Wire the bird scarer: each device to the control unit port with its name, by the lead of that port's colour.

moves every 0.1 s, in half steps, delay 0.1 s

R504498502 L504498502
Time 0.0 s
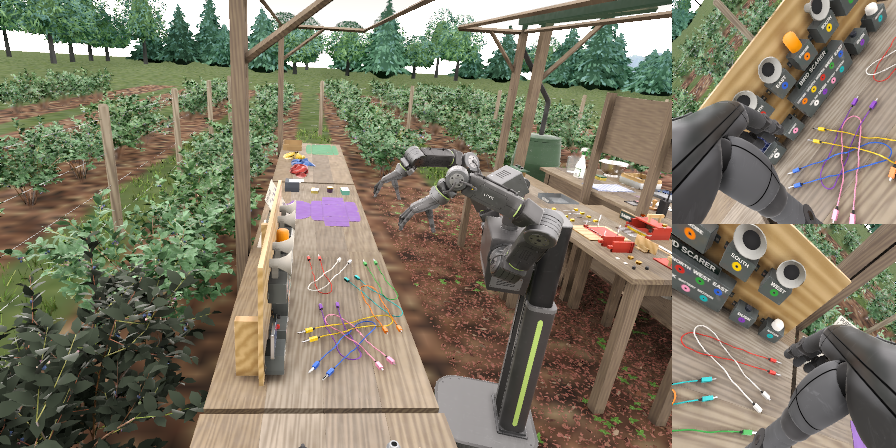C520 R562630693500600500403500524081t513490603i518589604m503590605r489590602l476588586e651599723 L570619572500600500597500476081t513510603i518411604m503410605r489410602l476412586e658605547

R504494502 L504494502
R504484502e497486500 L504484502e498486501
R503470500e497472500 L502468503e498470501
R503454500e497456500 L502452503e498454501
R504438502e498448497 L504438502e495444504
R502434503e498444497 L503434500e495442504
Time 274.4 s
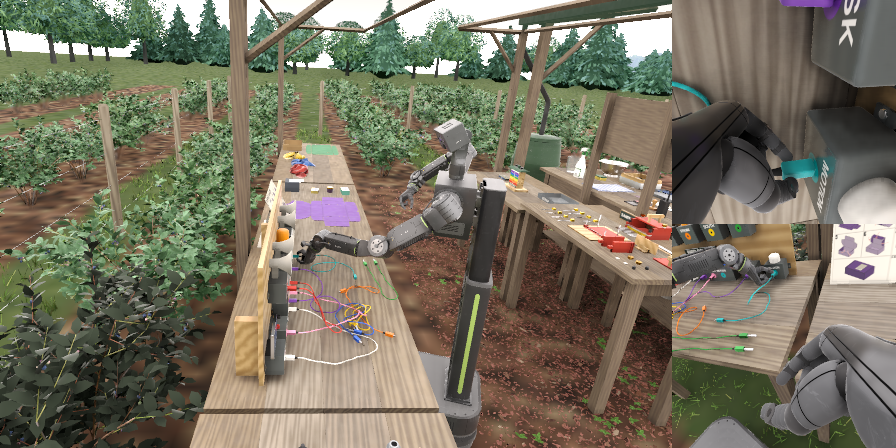C520 R608677802516566426402518494011t512522605i513556605m505537562r492533556l483533550e677600813 L467720726431523569484403517007t507474603i513445605m506463553r491464547l482465542e557676663

R463510518506518508500 L513488468501504502500t504503501i500499500m500500505r500501505
R436518531510528513500 L527486452500512507500t504503502m499500506r500501504l501502505
R416526541512538516500 L548482444500518513500t503502501r500501506l500501502
R403532548515542516500 L576480438498528521500t502501501r500501504l501502503
R402536549515544516500 L601474434496538528500m500500502r500501504
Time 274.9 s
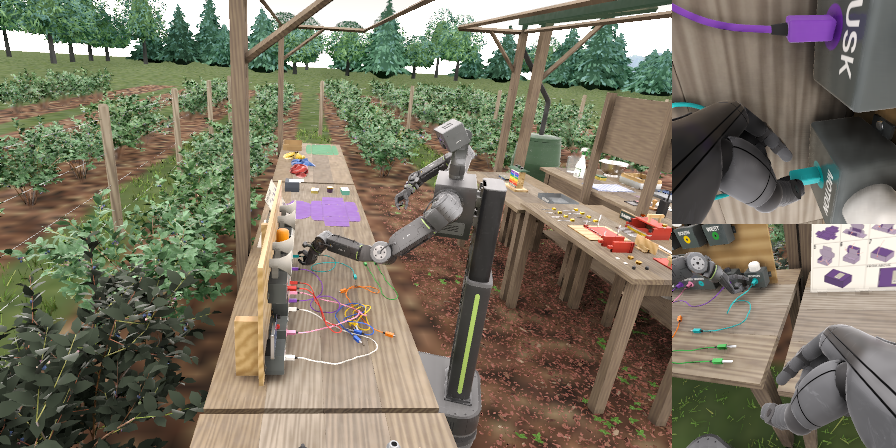C520 R597680807501570428401511510011t512523605i513556605m505537562r492533556l483533550e675605816 L472718719435521573489402518011t511477604i513444605m505463559r492466552l482467547e563684651

R412538546514542515500 L622466429492546539500r500500502l501501502
R426538538512536513500 L632458423488550547500m500500502e584530342
R443530528510528510500 L635452416485552554500m500500502r500500501l500500501e582506333
R460522517508520507500 L630450410482554559500e577478330
R477512510 L619452405480554560500e570452330
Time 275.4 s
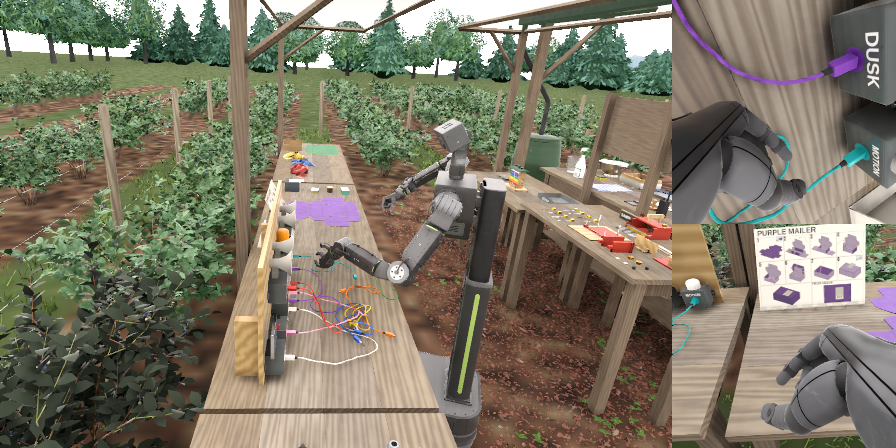C520 R580688816477574437406501535011t512522605i513556605m505537562r492533556l483533550e670614820 L498710703457511590527407524011t512477605i513444605m505463562r492466555l482468549e579690620

L610456400480554560500l500499501
L601458394480554560500
R499500498500502500500 L595458391480556560500
L589456388482558559500
L581456392481558554500
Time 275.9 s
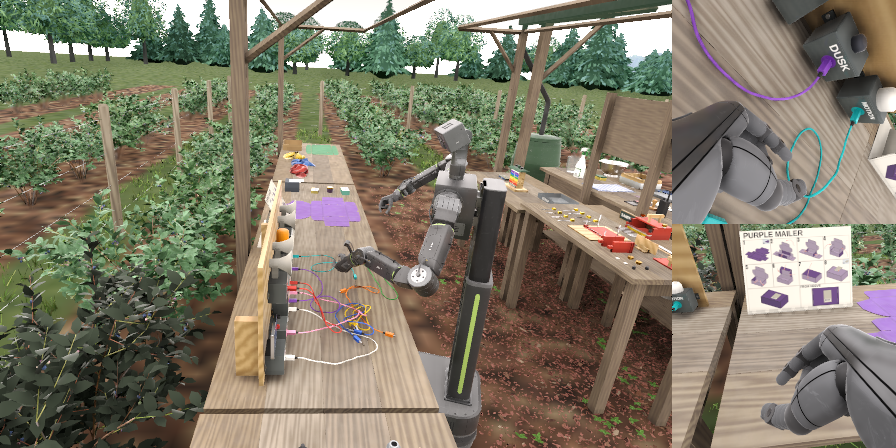C520 R578689817475574438407500537011t512522605i513556605m505537562r492533556l483533550e670615820 L517702685483513598565427521011t512477605i513444605m505463562r492466556l482467550e590670589

L563462410485548544500
L544472432488536531500
L530478450492524523500e471374474
Re505504496 L522480453493518518500e484400485
L524482455494516515500e498424487
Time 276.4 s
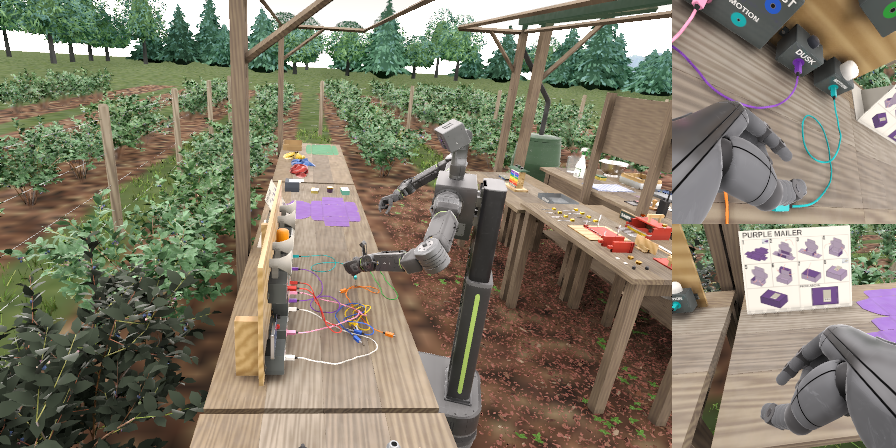C520 R578689817475574438407500537011t512522605i513556605m505537562r492533556l483533550e670615820 L528697671507521598585447505011t512477605i513444605m505463562r492466556l482467550e586639577

L525484456494518515500e510444487
L530482453492524516500e522450489
Re500504500 L542474433487536522500e541442482
L556462408480548530500e556424481
L566454388475558534500e571416482
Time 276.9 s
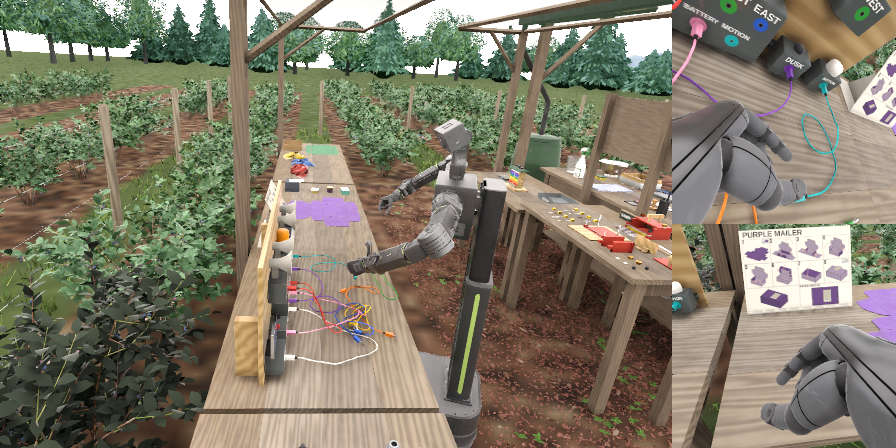C520 R578689817475574438407500537011t512522605i513556605m505537562r492533556l483533550e670616820 L534691659521530593592462492011t512477605i513444605m505463562r492466556l482467550e591627574

L571450379472564536500e573412488
L572446376469568536500
L567442380469568536500
L560444390471564532500
L552450403475556526500
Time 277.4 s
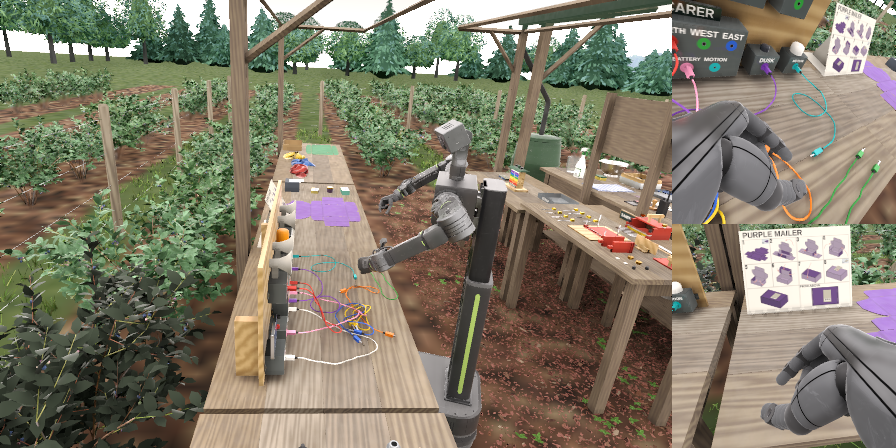C520 R578689817475574438407500537011t512522605i513556605m505537562r492533556l483533550e670616820 L547683637544552573590478462011t512477605i513444605m505463562r492466556l482467550e604610573

L542460423480546520500
L532470443486534515500
L519480466493522510500
L510490483496512505500
hold
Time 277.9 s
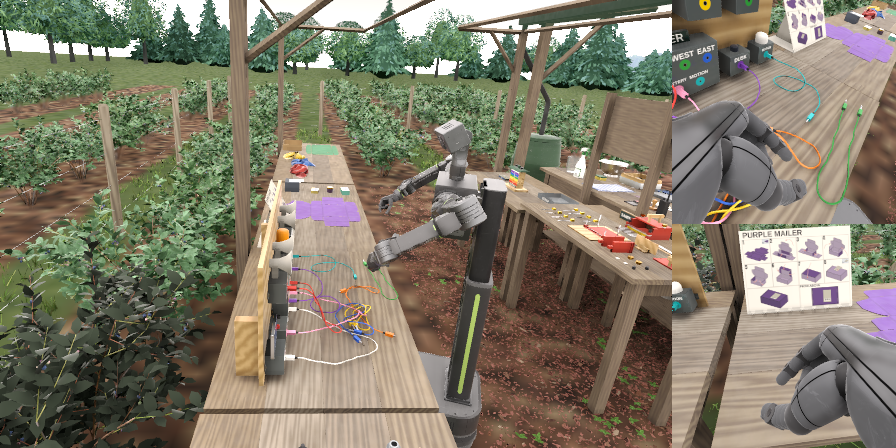C520 R578689817475574438407500537011t512522605i513556605m505537562r492533556l483533550e670616820 L554677624553565554580483442011t512477605i513444605m505463562r492466556l482467550e609604574

hold
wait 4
L501500502
hold
hold
hold
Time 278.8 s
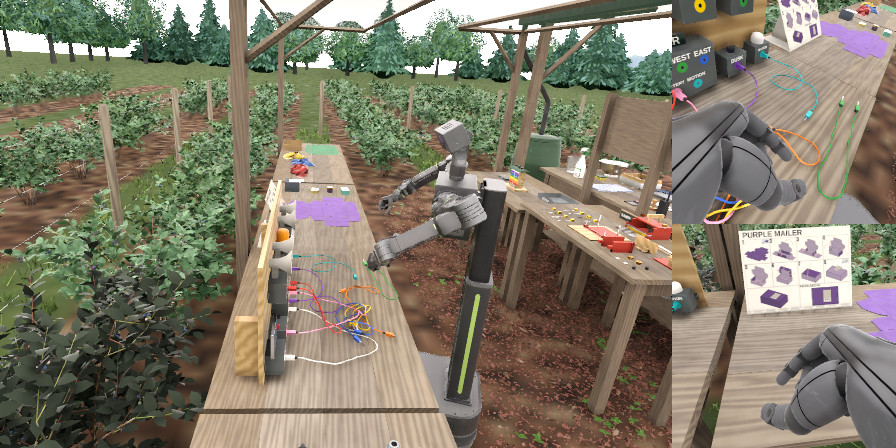C520 R578689817475574438407500537011t512522605i513556605m505537562r492533556l483533550e670616820 L554677623554566553579483441011t512477605i513444605m505463562r492466556l482467550e609604575

L503500500 B500501501
B500507505
B499518513
B498530522
B497541530
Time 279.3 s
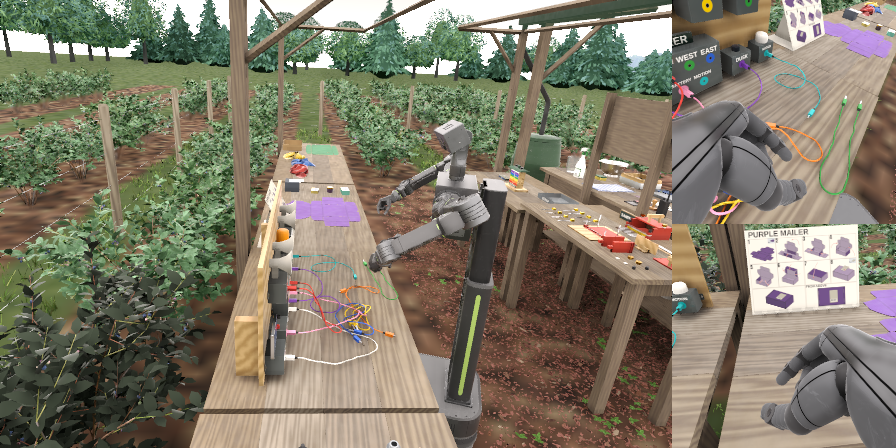C520 R573689809477574437406500534011t512522605i513556605m505537562r492533556l483533550e664616814 L556676615552566554581482444011t512477605i513444605m505463562r492466556l482467550e612604567

B496550536
B496557541
B495561545
B495562546
B495562546
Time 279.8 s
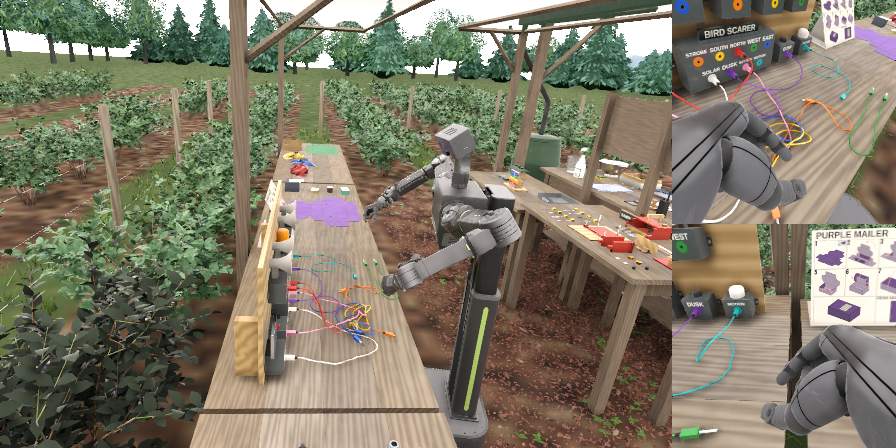C520 R550689765487574434402500519011t512522605i513556605m505537562r492533556l483533550e640616786 L563677571543566562589483457011t512477605i513444605m505463562r492466556l482467550e626604533

B495559543
B496553539
B497545533
B498536527
B498525519
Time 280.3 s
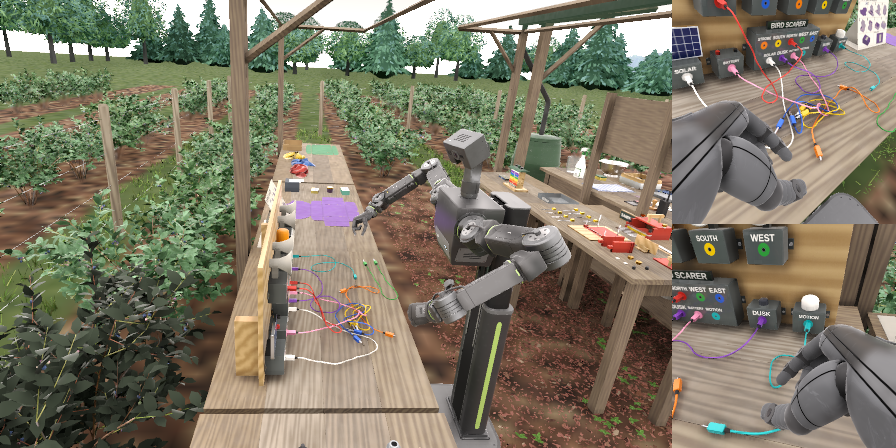C520 R537688724496575434400500506011t512522605i513556605m505537562r492533556l483533550e623616758 L576677534534566567594483470011t512477605i513444605m505463562r492466556l482467550e643604506

B499513510
hold
hold
hold
hold
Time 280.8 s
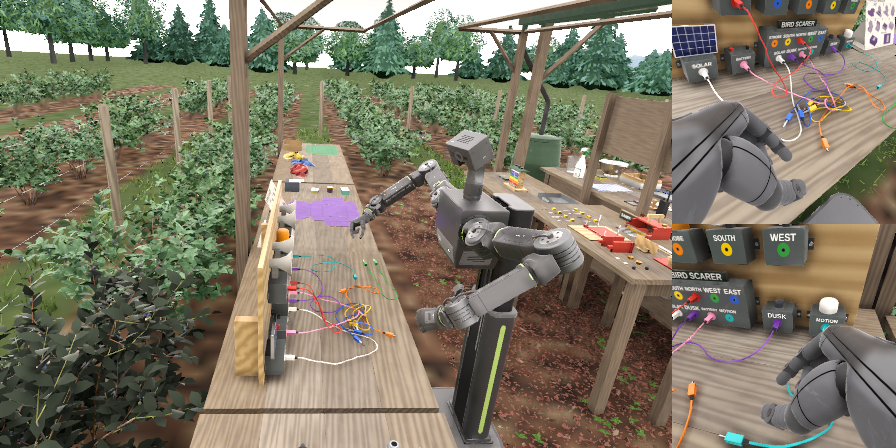C520 R535689721497574433400500504011t512522605i513556605m505537562r492533556l483533550e621616754 L578676531533566568594483471011t512477605i513444605m505463562r492466556l482467550e646604502

hold
hold
hold
hold
R502502499
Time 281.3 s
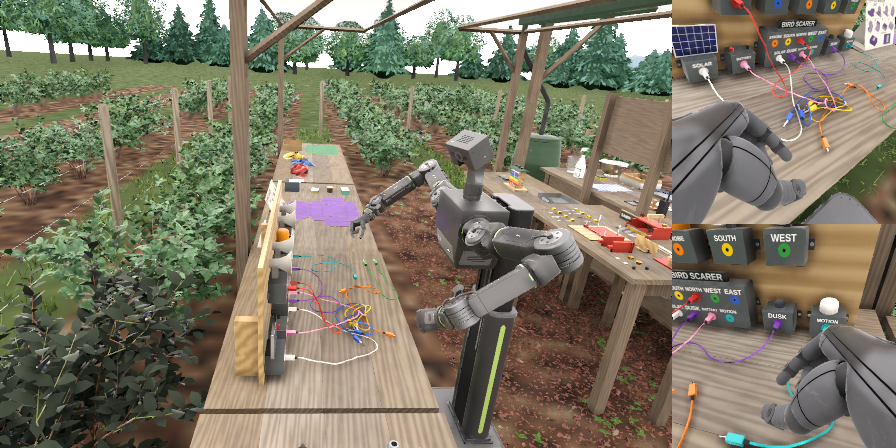C520 R535689720497574433400500504011t512522605i513556605m505537562r492533556l483533550e621616754 L578677530533566568594483471011t512477605i513444605m505463562r492466556l482467550e646604502

R502510489
R502524476
R503544468
R502564463
R502584466500502500500
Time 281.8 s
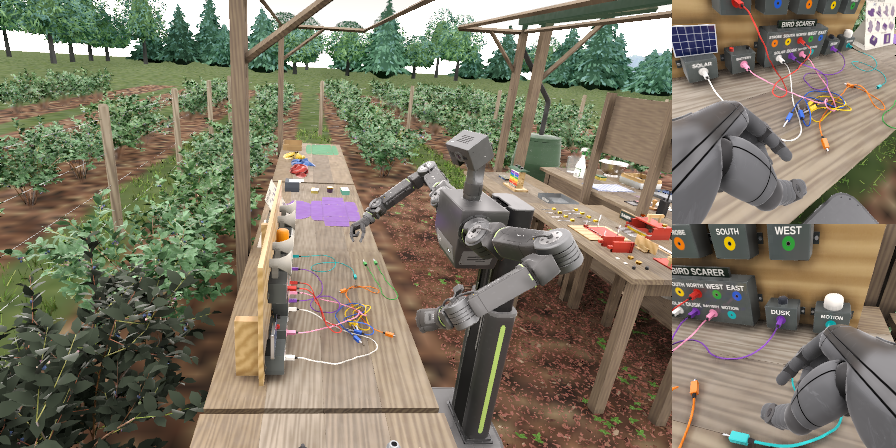C520 R536694716497574433400500504011t512522605i513556605m505537562r492533556l483533550e619620755 L578677530533566568594483471011t512477605i513444605m505463562r492466556l482467550e646604502

R501596472
R502600479
R502598486
R503586490
R504572495
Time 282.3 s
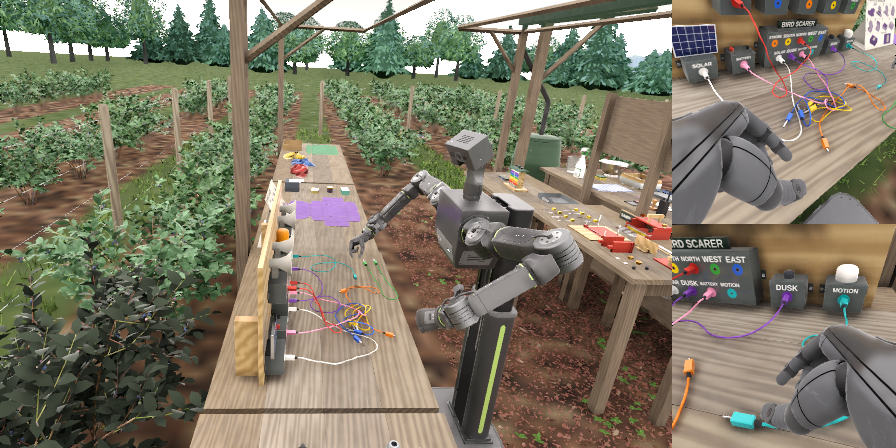C520 R535713712497574433400500505011t512522605i513556605m505537562r492533556l483533550e612632755 L578677530533566568594483471011t512477605i513444605m505463562r492466556l482467550e646604502

R503552498
R503536498
R503520500
hold
hold
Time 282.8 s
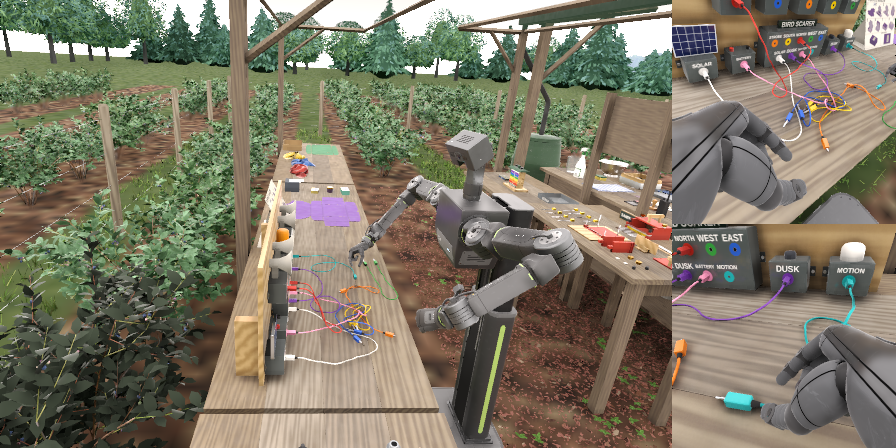C520 R536721711497574433400500505011t512522605i513556605m505537562r492533556l483533550e610636754 L578677530533566568594483471011t512477605i513444605m505463562r492466556l482467550e646604502

hold
hold
R501498484500496500500
R498502467500492500500
R496514451500484500500
R494528445500480500500
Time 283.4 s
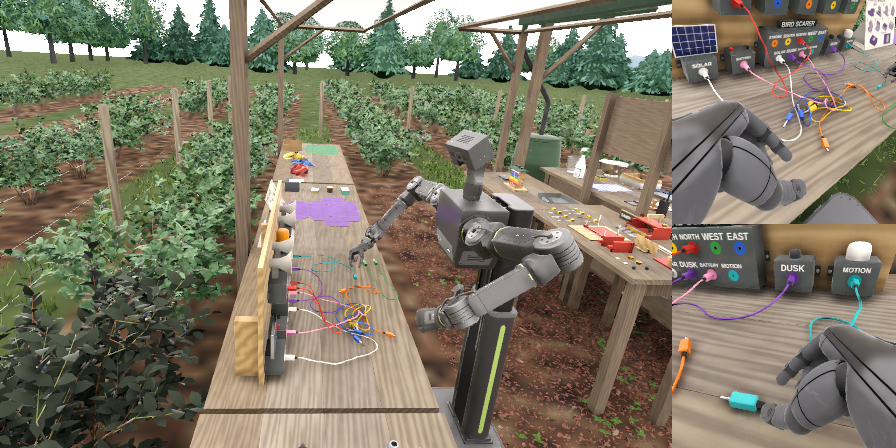C520 R535722706500574433400500500011t512522605i513556605m505537562r492533556l483533550e608638754 L578677530533566568594483471011t512477605i513444605m505463562r492466556l482467550e646604502

R495538454500484500500
R498540467
R501534482
R501526492
hold
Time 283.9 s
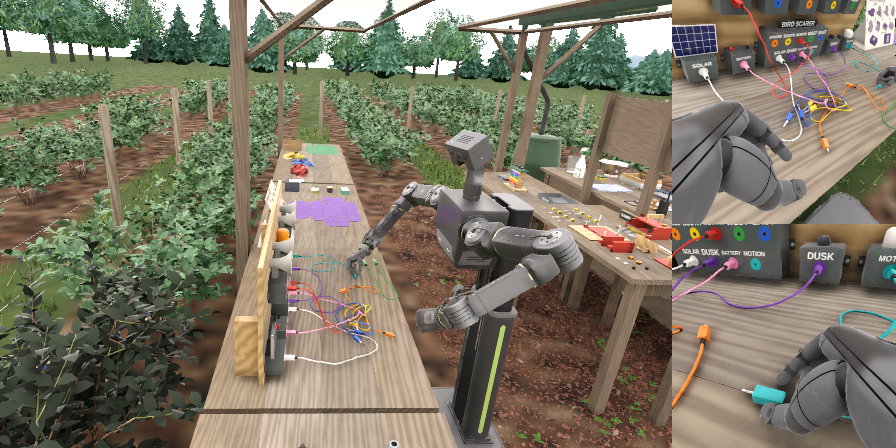C520 R535728701504574433400500494011t512522605i513556605m505537562r492533556l483533550e604644752 L578677530533566568594483471011t512477605i513444605m505463562r492466556l482467550e646604502

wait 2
Rt500503500i500498500
Rt500505500i500496500
Ri500496500
Rt499505500i500495500
Rt499505500i500495500
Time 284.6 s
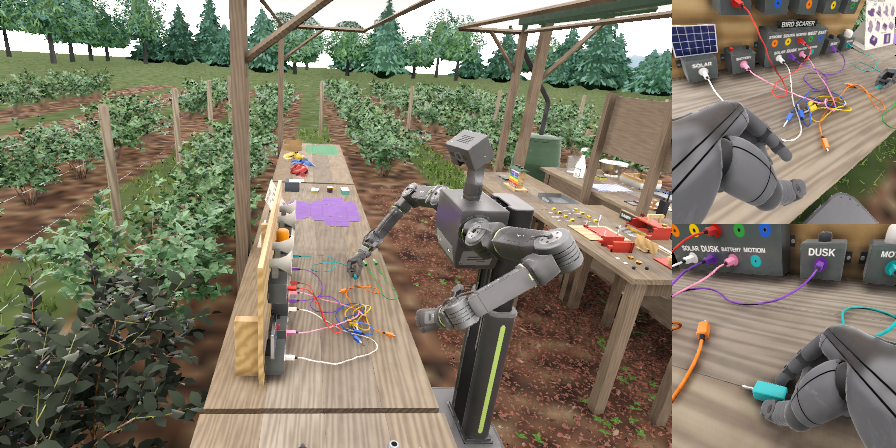C520 R535729701504574433400500494006t514526605i513553605m505537562r492533556l483533550e604645751 L578677530533566568594483471011t512477605i513444605m505463562r492466556l482467550e646604502

Rt499505500i500495500
Rt499503500i500497500
Rt500509497i502492497m500500499r500500499l500500499
Rt501516493i503484493m500500497r500500497l500500498
Rt502522490i504479490
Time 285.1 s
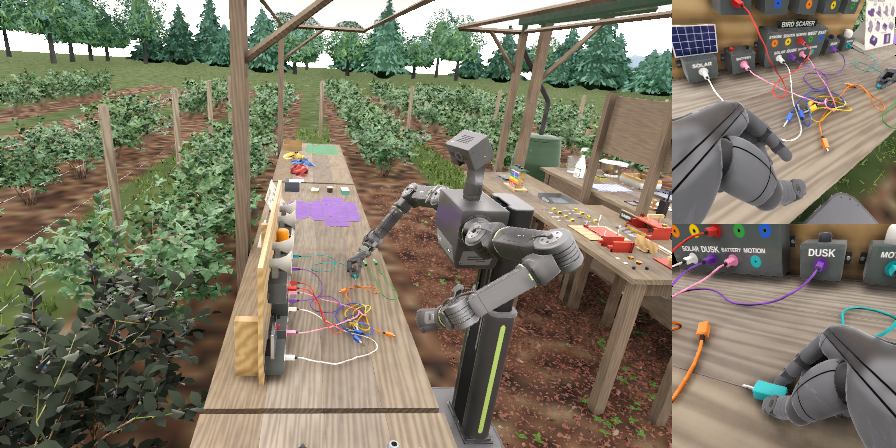C520 R535729701504574433400500494002t514529605i513550606m505537562r492533555l482533550e604645751 L578677530533566568594483471011t512477605i513444605m505463562r492466556l482467550e646604502

Rt500515494i502486495l501500498
Rt500509497i501492497m500500497r500500498l501500498
Rr500500498
Rr500500498l500500498
Rm500500497r500500498l500500498
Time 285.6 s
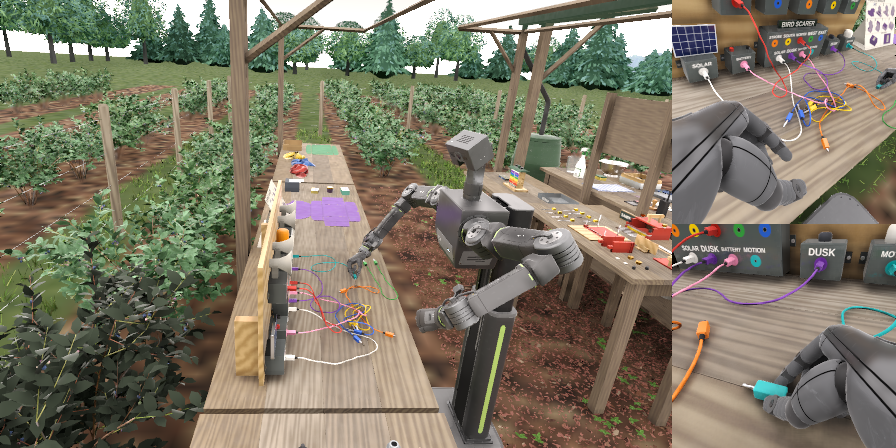C520 R535729701504574433400500494002t514529604i513550605m505537558r492533552l483533547e604645751 L578677530533566568594483471011t512477605i513444605m505463562r492466556l482467550e646604502

hold
Rr500500498l500500498
R503498500m500500498r500501498l500501498
R504484502498500501500
R504468502498502501500
R499448496493508500500m500501498r500501499l500501499
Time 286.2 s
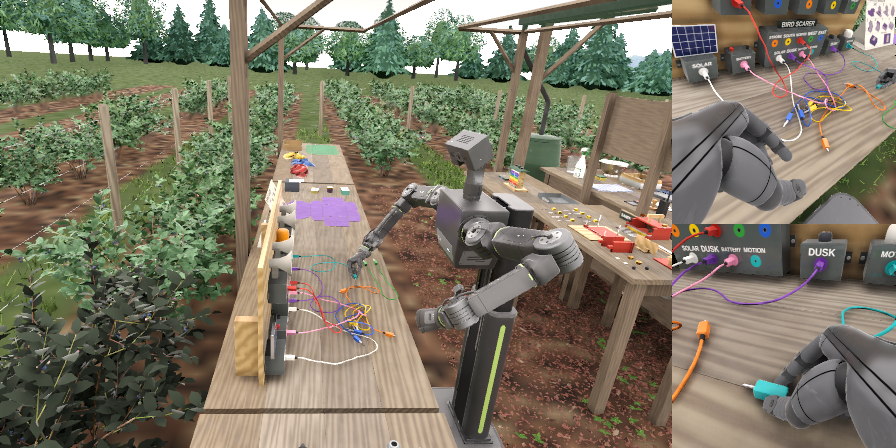C520 R535728701504574433400500494002t513529604i513550605m505537554r492534549l482534543e604644752 L578677530533566568594483471011t512477605i513444605m505463562r492466556l482467550e646604502

R494434489489518496500
R485434476479528488500
R475438466473536480500
R468450457466542475500t501511496i502489496r499501499l500501500
R460458450466546471500t501513495i502487495
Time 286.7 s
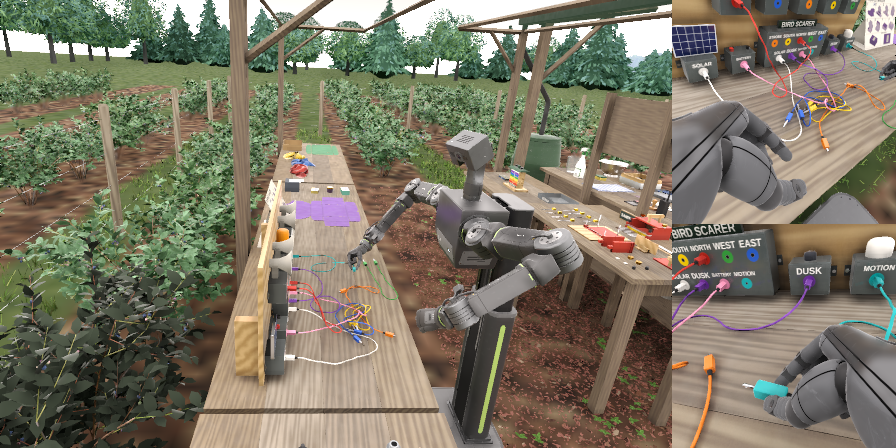C520 R531716696496565424401509512002t513529604i513550605m505538552r492535548l482535543e607639753 L578677530533566568594483471011t512477605i513444605m505463562r492466556l482467550e646604502

R458468447463548468500t501515494i502485494
R455472444462548466500t501517494i503483494r500501499
R454476445462546463500t502519493i504481493
R452480443462546463500t502520492i504480491e471538484
R451482444463544460500i504480491e466540481
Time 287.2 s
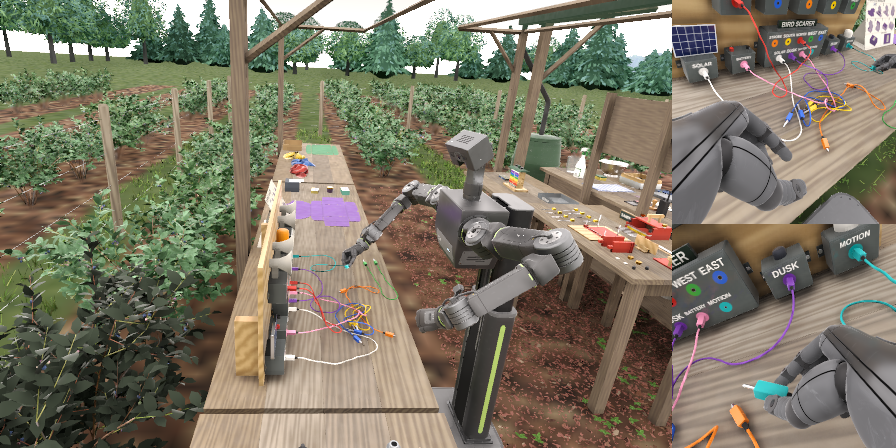C520 R523710686484548414413535535001t513530604i513550605m505538552r491536547l482535543e602643751 L578677530533566568594483471011t512477605i513444605m505463562r492466556l482467550e646604502

R451486444463542460500t502520492
R449488446462542459500
R446492445460542457500
R442496446460540457500
R440502447460540457500
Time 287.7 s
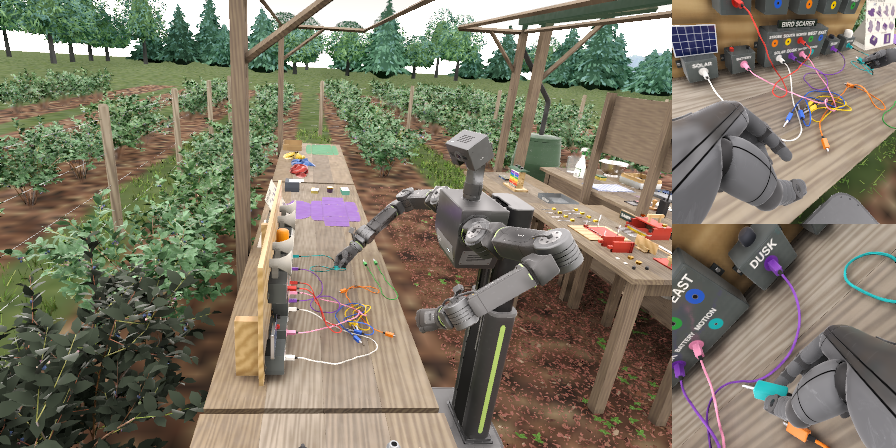C520 R512707675469531410439566544001t513530604i513549605m505538552r491536547l482535543e594652746 L578677530533566568594483471011t512477605i513444605m505463562r492466556l482467550e646604502

R436510448462540459500
R432522449463540458500
R424538449462540459500
R418550451462540459500e431552424
R416556455464540462500
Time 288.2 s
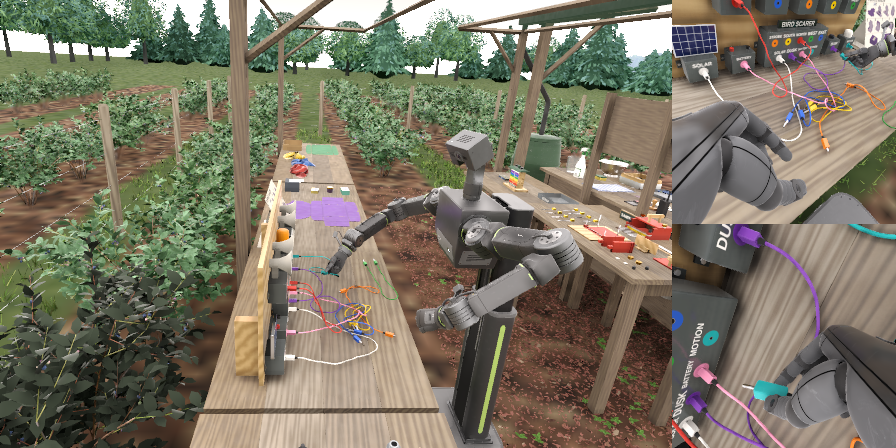C520 R497711665453519414473590534001t513530604i513549605m505538552r491536547l482535543e582663734 L578677530533566568594483471011t512477605i513444605m505463562r492466556l482467550e646604502

R418554461469536466500
R427546470477530472500
R436534478483524480500
R449518488489516488500
R459508496492510493500
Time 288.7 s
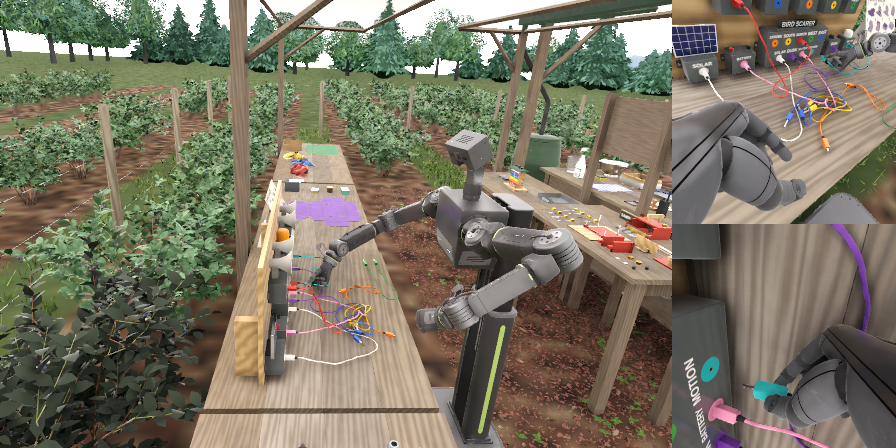C520 R481720658439514422499598519001t513530604i513549605m505538552r491536547l482535543e571669720 L578677530533566568594483471011t512477605i513444605m505463562r492466556l482467550e646604502

R473500500498506497500
R484498502t501515495i503486495
R492496503t500510497i501491497
R497498502
Ri501490497
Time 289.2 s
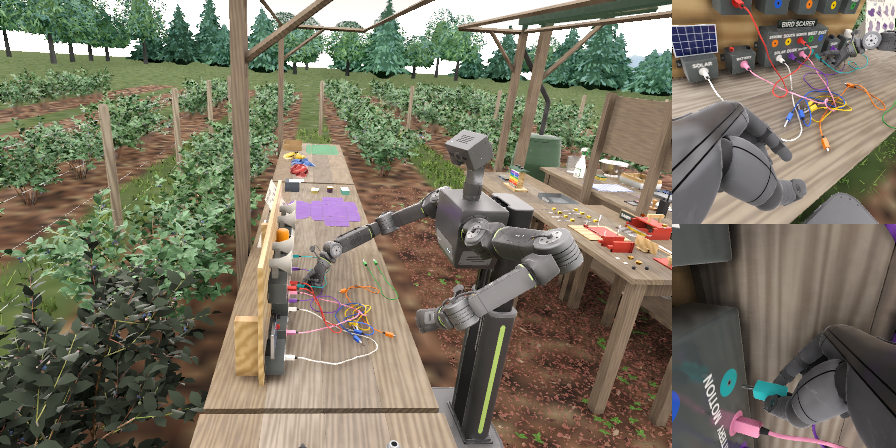C520 R477721658436514424502598517002t513529604i514550605m505538552r491536547l482535543e569670717 L578677530533566568594483471011t512477605i513444605m505463562r492466556l482467550e646604502

hold
hold
hold
hold
hold
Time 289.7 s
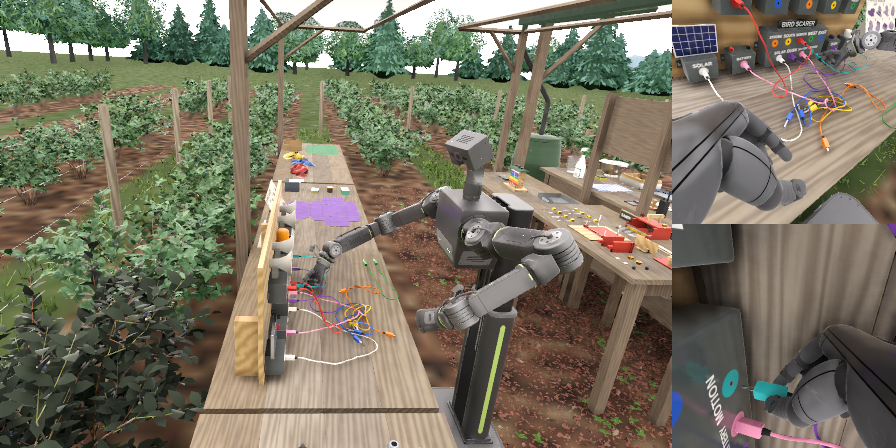C520 R476721658436515424501598518002t512530604i514550606m505538552r491536547l482535543e569670717 L578677530533566568594483471011t512477605i513444605m505463562r492466556l482467550e646604502

R502498503
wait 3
R494496499500502490500
R486494498500504483500
R483494498500504483500
R486496498502502489500
R490500497
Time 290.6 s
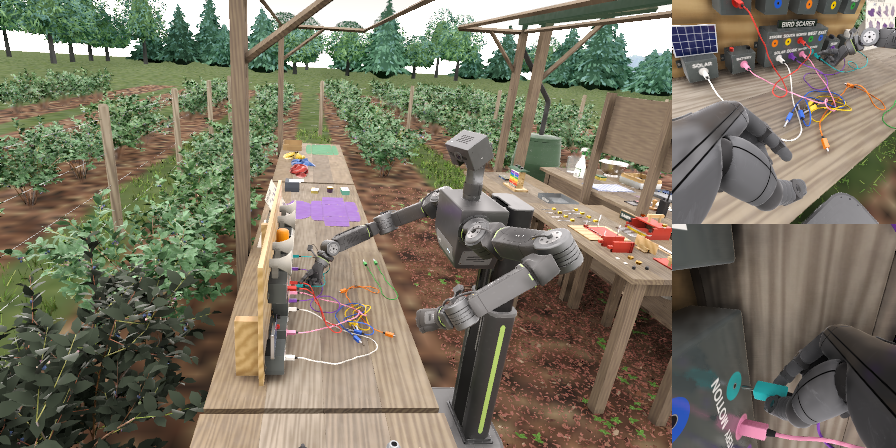C520 R474720657436519425509598517002t512530604i514550606m505538552r491536547l482535543e566668714 L578677530533566568594483471011t512477605i513444605m505463562r492466556l482467550e646604502

R493500498
R494500499500502500500
R494498502500504500500
R494498502500506500500
R494496502500506500500
